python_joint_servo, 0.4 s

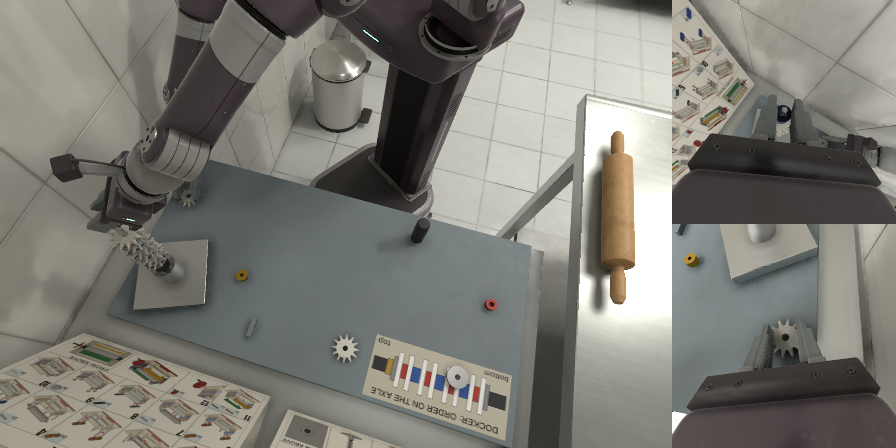R joints -2 72 59 17 100 32 44, 594 -49 36, 50 55 -67, 74 -67 0, 34. L joints 1 45 30 52 70 25 89, 716 107 311, 64 -39 -66, -52 -85 0, 22. Torso joints 816. Base. Camera 593 533 849, -26 -33 -91, -80 61 1
right.servo_j([-0.041, 1.256, 1.034, 0.292, 1.738, 0.566, 0.774])
right.gripper.move(0.034)
left.servo_j([0.009, 0.788, 0.524, 0.912, 1.229, 0.432, 1.550])
left.gripper.move(0.022)
torso.move(0.816)
base.move(0.000, 0.000, 0.000)

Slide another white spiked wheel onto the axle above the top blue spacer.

right.servo_j([-0.044, 1.258, 1.033, 0.291, 1.739, 0.565, 0.775])
right.gripper.move(0.032)
left.servo_j([0.009, 0.800, 0.532, 0.898, 1.242, 0.430, 1.535])
left.gripper.move(0.019)
